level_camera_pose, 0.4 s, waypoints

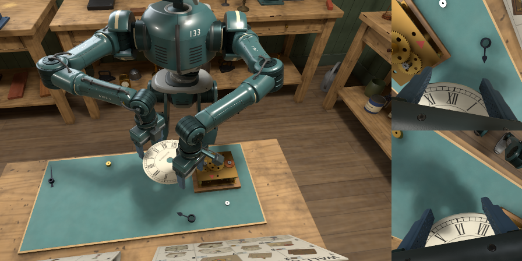R -149 690 564, -2 100 1, 63 0 78, 77. L -8 690 451, 1 100 -1, -63 0 -77, 77. Base. Camera 1632, 1 73 68, 100 -1 0
R463673391498600501563500578077 L498672363501600499437500423077 B500500500

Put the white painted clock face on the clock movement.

R493669401500600500589500545076 L511669363500600500410500456076
